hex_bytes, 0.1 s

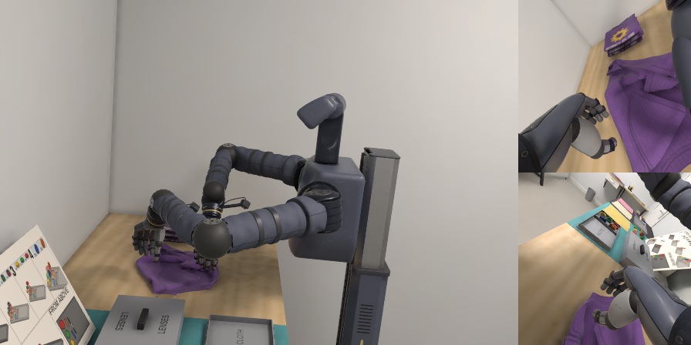R -81 659 1701, 0 100 0, 1 0 -100, 39, tips 15 20 125, 21 74 125, 4 74 125, -13 75 121, -28 77 109. L -260 644 1686, -1 100 1, 46 1 -89, 40, tips 15 -19 124, 21 -74 125, 4 -74 125, -13 -75 122, -28 -77 109. Base. Camera 1536, 2 21 98, 100 -9 0

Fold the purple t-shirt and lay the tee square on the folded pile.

80080080080080080097C8008008008008008008008008008008008008008008007D68B082D8047FD7E5964800800800800800800800800800800800800800800800800800800
